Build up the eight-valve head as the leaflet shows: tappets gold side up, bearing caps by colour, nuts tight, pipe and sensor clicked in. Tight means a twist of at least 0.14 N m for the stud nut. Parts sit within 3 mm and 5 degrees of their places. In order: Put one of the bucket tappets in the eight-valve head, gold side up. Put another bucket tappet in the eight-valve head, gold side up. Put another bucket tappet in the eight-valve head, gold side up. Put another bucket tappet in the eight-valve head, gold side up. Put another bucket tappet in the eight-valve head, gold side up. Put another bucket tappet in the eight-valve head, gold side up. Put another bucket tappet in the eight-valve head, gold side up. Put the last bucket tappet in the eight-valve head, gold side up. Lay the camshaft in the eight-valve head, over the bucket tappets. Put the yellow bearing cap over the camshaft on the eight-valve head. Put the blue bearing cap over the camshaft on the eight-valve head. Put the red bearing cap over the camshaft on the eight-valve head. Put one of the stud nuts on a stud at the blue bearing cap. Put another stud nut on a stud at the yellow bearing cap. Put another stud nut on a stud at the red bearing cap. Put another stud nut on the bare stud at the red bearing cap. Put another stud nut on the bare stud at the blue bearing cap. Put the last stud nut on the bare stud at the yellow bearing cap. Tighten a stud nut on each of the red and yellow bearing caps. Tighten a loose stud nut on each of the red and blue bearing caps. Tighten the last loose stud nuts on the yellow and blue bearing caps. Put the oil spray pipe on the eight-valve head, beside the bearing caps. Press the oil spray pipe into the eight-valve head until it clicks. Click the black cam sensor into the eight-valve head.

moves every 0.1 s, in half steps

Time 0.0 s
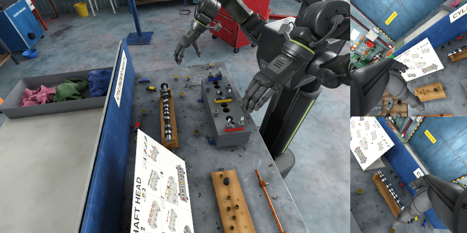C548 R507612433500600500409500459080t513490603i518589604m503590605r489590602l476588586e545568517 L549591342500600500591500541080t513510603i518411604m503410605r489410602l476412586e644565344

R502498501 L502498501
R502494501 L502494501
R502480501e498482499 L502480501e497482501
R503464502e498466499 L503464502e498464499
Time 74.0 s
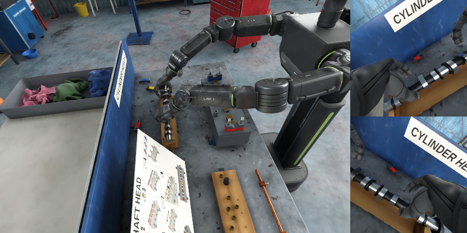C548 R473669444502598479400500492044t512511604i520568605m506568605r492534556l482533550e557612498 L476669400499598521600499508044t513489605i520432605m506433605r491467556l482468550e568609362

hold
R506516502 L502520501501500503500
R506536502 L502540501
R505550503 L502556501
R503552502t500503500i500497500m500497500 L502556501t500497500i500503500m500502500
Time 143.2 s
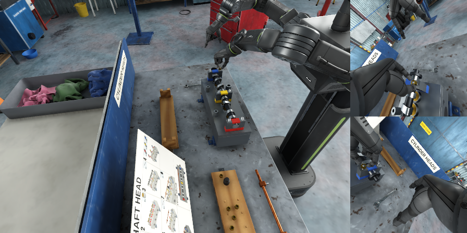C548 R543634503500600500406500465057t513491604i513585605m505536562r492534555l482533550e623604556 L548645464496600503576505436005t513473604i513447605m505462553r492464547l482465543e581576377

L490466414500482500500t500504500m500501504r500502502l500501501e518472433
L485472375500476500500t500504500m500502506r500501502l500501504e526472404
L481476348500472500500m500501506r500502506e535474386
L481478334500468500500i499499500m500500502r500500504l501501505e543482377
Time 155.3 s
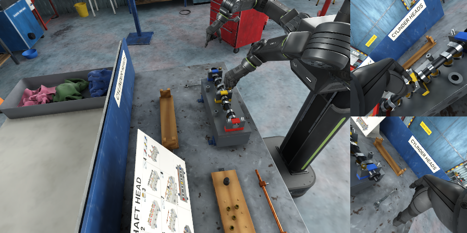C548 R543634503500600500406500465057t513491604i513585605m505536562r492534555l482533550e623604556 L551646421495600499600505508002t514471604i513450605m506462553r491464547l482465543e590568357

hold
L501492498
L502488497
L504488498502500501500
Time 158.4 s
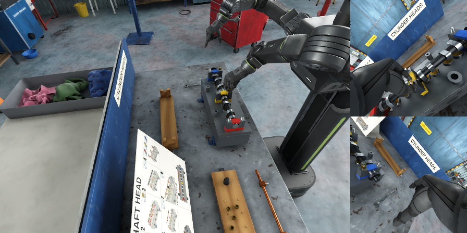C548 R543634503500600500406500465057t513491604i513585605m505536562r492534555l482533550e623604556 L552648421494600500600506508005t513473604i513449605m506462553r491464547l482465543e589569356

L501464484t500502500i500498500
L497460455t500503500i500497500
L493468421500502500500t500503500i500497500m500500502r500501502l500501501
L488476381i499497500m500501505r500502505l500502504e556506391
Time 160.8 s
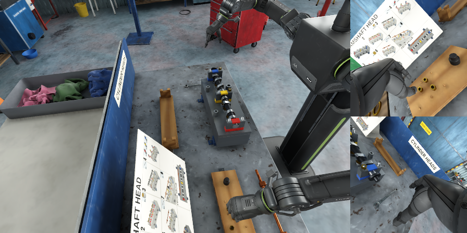C548 R543634503500600500406500465057t513491604i513585605m505536562r492534555l482533550e623604556 L536677298495600501600505497011t512478604i513443605m505464562r491466555l482467550e631610302

L498564492
L501544498
L502524501499500502500
hold
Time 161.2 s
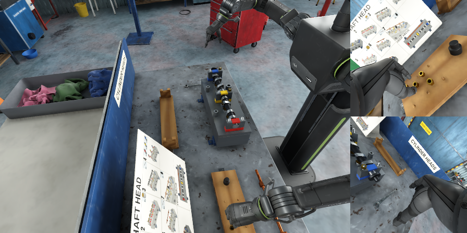C548 R543634503500600500406500465057t513491604i513585605m505536562r492534555l482533550e623604556 L536685296495600500600505497011t512478604i513443605m505464562r491466555l482467550e629612303

hold
L502498501
hold
L502504501
L502514504500502500500
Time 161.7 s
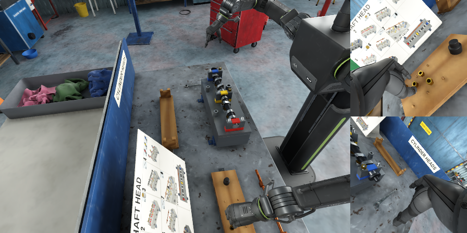C548 R543634503500600500406500465057t513491604i513585605m505536562r492534555l482533550e623604556 L536686296495600500600505497011t512478604i513443605m505464562r491466555l482467550e628613303

L502520504t500496500i499503500
L502516504
L502508501500502500500t500496500i500504500
L502504501t500497500i500504500
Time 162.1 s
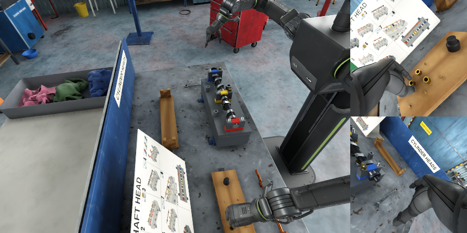C548 R543634503500600500406500465057t513491604i513585605m505536562r492534555l482533550e623604556 L536688297495600500600505496006t513474604i513446605m505464562r491466555l482467550e627613303

Lt500497500i500504500
Lt500497500i500504500
Lt500496500i501505500
Lt500497499i500503499
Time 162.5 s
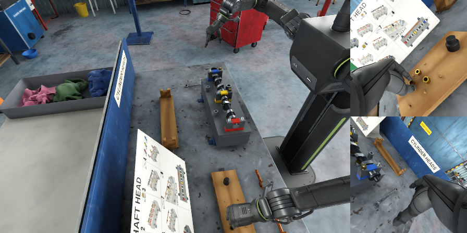C548 R543634503500600500406500465057t513491604i513585605m505536562r492534555l482533550e623604556 L536688297495600500600505496003t513472605i513449606m505464562r491466555l482467550e627614303

L502498501t501492497i501508497m500500498r500500498l500500499
L502494501t501487495i502512495m500500497l501500498
L503480502r500500497
L504460505i502512496m500500497l501500498
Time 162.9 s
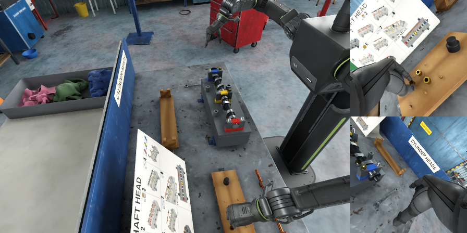C548 R543634503500600500406500465057t513491604i513585605m505536562r492534555l482533550e623604556 L536687297495600500600505496001t512471604i513450605m505463560r492466553l482467548e628613303

L505442525r500500498l500500498
L505432557500502500500t502488496m500500497r500500498l500500498
L509426590500504500500
L512422619500506500500m500500497r500500498l500500498
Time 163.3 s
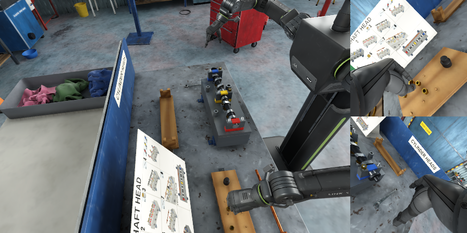C548 R543634503500600500406500465057t513491604i513585605m505536562r492534555l482533550e623604556 L536677306495600500600505495001t513471604i513450605m505463557r492466551l482467546e632611302

L514420637500508500500
L516418645500508500500m500500498r500500498l500499498
L515416650502508501500
L515416650502508501500m500499498r500499498
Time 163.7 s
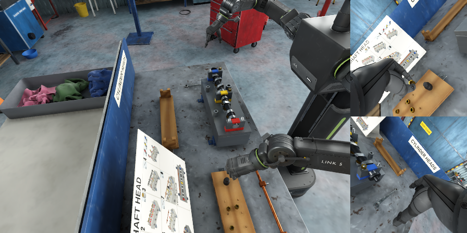C548 R543634503500600500406500465057t513491604i513585605m505536562r492534555l482533550e623604556 L538664329495600500599505491001t513471604i513450605m505463554r492466549l482466544e634608301

L515418650502508501500e463468512
L515418650500508500500e450460517
L516418648501508498500e441452523
L518420646501508498500e435450529
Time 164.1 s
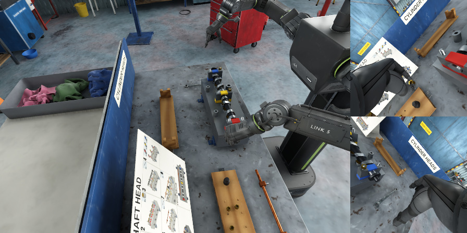C548 R543634503500600500406500465057t513491604i513585605m505536562r492534555l482533550e623604556 L540650353495600500599505487002t513471604i513450605m505462553r492465548l482466544e627603304

L516426638501508498500e431448535
L515436621e438450535
L512456594500506500500
L511486563
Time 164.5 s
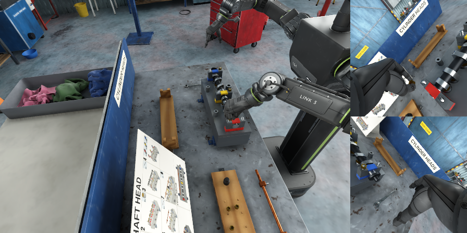C548 R543634503500600500406500465057t513491604i513585605m505536562r492534555l482533550e623604556 L542641372495600500598505483002t513471604i513450605m505462553r492465548l482466544e617595309

L508508534
L504518515
L502516504
hold
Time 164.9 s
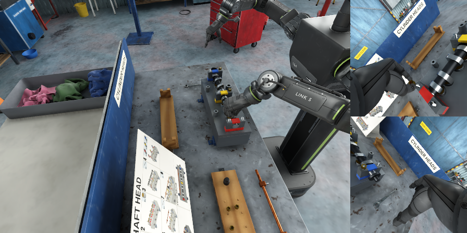C548 R543634503500600500406500465057t513491604i513585605m505536562r492534555l482533550e623604556 L542643375495600500598505483002t513471604i513450605m505462553r492465548l482466544e614594311

hold
hold
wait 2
L503502499
L502506501
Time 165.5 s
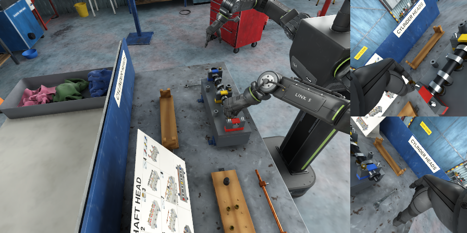C548 R543634503500600500406500465057t513491604i513585605m505536562r492534555l482533550e623605556 L542644375495600500598505482002t513471604i513450605m505462553r492465548l482466544e614595311

L502510501
L502512501
L503512499
L503512499
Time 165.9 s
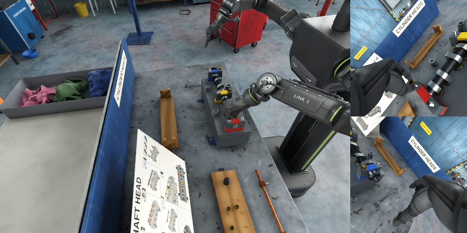C548 R543634503500600500406500465057t513491604i513585605m505536562r492534555l482533550e623604556 L542646375495600500598505482002t513471604i513450605m505462553r492465548l482466544e613595311

L503512499
L503512499
L503512499
L503510499
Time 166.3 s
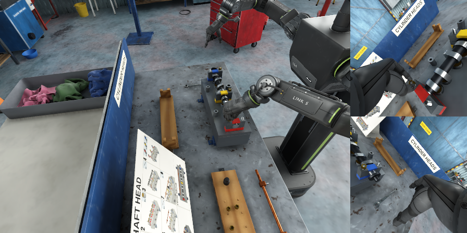C548 R543634503500600500406500465057t513491604i513585605m505536562r492534555l482533550e623604556 L542648375495600500598505482002t513471604i513451605m505462553r492465548l482466544e613596311

hold
hold
L501498498
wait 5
Lt500494498i501506498r500499500
L503498499t499500500i500501500r500500499
Lt500501500i500499500r500501500
L503494499t500501500i500498500r500501500
L502482497t501502500i500498500
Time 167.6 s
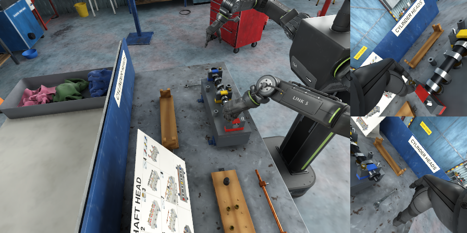C548 R543634503500600500406500465057t513491604i513585605m505536562r492534555l482533550e623604556 L542648375495600500598505482005t513473604i513449605m505462553r492466548l482466544e613596310

L501470488502498501500t500503500i499497500
L498480467502492501500t500504500i499497500
L495498443500486500500i500496500m500502503r500500502l500501502
L492524411500478500500m500501503r500500504l500501504
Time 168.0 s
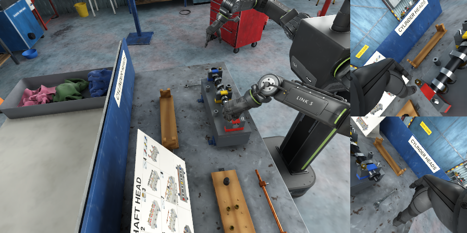C548 R543634503500600500406500465057t513491604i513585605m505536562r492534555l482533550e623605556 L542645371495600501599505486010t513477604i513445605m505463554r492466548l482466544e616597309

L488542384500474500500m500501506
L486554366500468500500t500501500m500500505
L486560356500466500500m500500503r500500502l500500501e553534475
L486562351500464500500m500500502l500500501e547528481
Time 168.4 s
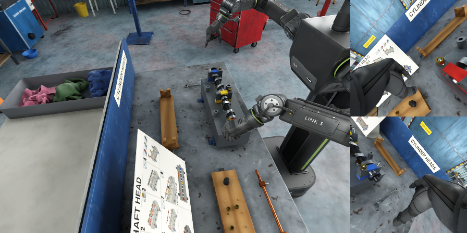C548 R543634503500600500406500465057t513491604i513585605m505536562r492534555l482533550e623604556 L540651354495600500600505499011t513477604i513443605m505464559r492466552l482467547e624603305

L485562350499464502500m500500502r500500502l500500501
L485562350499464502500r500500502l501500501
L485562350499466502500m500500502l501500501
L485562350498464499500r500500502
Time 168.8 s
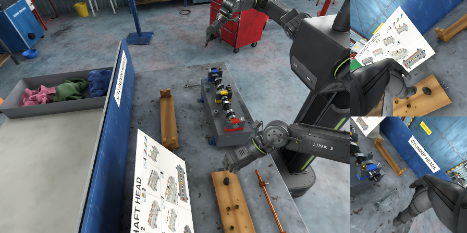C548 R543634503500600500406500465057t513491604i513585605m505536562r492534555l482533550e623604556 L537663328495600500598505521012t513478604i513443605m505464561r492466554l482467549e630607302

L485562350498464499500l500500501
L484560352497464501500e488512504
L483560356499466502500e477510506
L486558373499470502500e470508509
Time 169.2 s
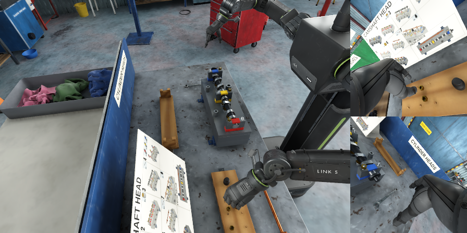C548 R543634503500600500406500465057t513491604i513585605m505536562r492534555l482533550e623605556 L534673304496600499592504540011t513478604i513443605m505464562r492466556l482467550e629609302

L489556394499474502500
L493556428
L498554460497490501500
L498538484
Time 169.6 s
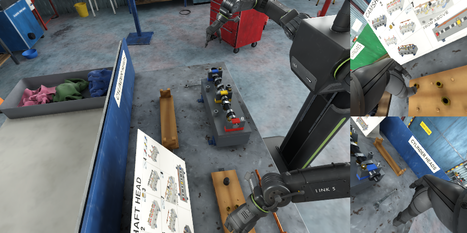C548 R543634503500600500406500465057t513491604i513585605m505536562r492534555l482533550e623605556 L532683289496600498587505550011t513478604i513443605m505464562r492466556l482467550e625611304

L501520496499498502500
L500506500
hold
hold
hold
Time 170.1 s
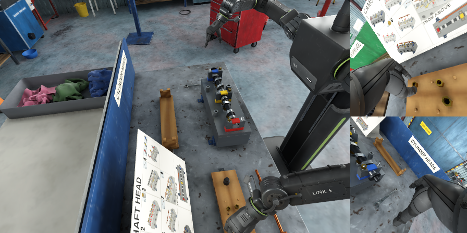C548 R543634503500600500406500465057t513491604i513585605m505536562r492534555l482533550e623605556 L532685289495600498586505551011t513478604i513443605m505464562r492466556l482467550e624612304

hold
L501498503
L501498506
hold
hold
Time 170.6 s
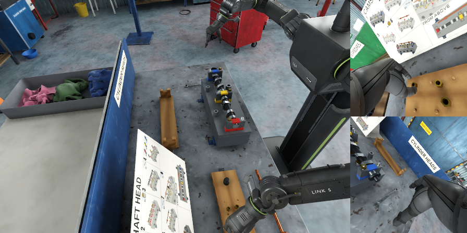C548 R543634503500600500406500465057t513491604i513585605m505536562r492534555l482533550e623605556 L532685289495600498586505551011t513478604i513443605m505464562r492466556l482467550e624612304

L502498501
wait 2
L502510497
L503520495498498499500t500498500i500503500
L503520495t500496500i500505500
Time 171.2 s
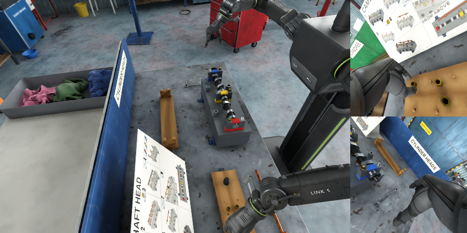C548 R543634503500600500406500465057t513491604i513585605m505536562r492534555l482533550e623605556 L532687289495600498586505551011t513478604i513444606m505464562r492466556l482467550e623613304

L501512498i500505500
L503506499t500496500i500506500
Lt500497500i501506500
Lt500497500i501506500
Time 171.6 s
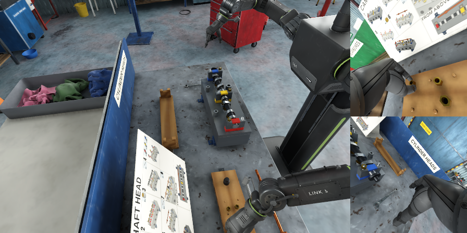C548 R543634503500600500406500465057t513491604i513585605m505536562r492534555l482533550e623605556 L532688289496600497586505551004t513474604i513450606m505464562r492466556l482467550e623613305

L502500501t500499500i500503499
Lt501493498i501507497m500500499r500500499l500500499
Lt501488496i502512495m500500497r500500497l500500498
L502496501t501487496i502513495l501500498
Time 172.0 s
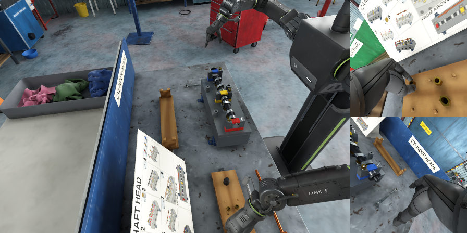C548 R543634503500600500406500465057t513491604i513585605m505536562r492534555l482533550e623605556 L532689289496600497586505551002t513473604i514452605m505464561r492466554l482467549e622613305

L502490501t501486496i502513495m500500497l501500498
L503470502500502500500m500500497r500500498l501500498
L505452511500506500500r500500498
L512440537500518500500m500500497r500500498l500500498
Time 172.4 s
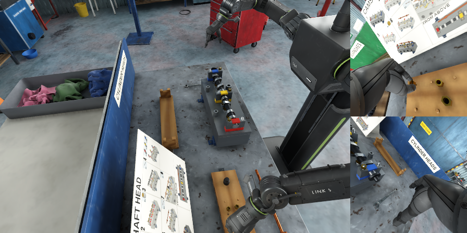C548 R543634503500600500406500465057t513491604i513585605m505536562r492534555l482533550e623605556 L532684290496600497587505550002t513472604i513452605m506464557r492466551l483467546e624612304

L519436568500532500500
L529432601500548500500m500500497r500500498l500500498
L535430624502562501500
L539428639502570501500e549488492
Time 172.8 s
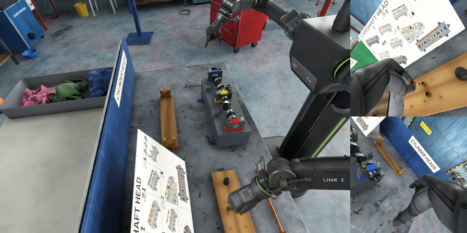C548 R543634503500600500406500465057t513491604i513585605m505536562r492534555l482533550e623605556 L536673305495600498597505525002t513472604i513452605m506464554r492466549l482467544e632611302

L540428645502572501500m500499499r500499498l500499499
L541428648501572498500
L543428649501572498500
L543428649501574498500
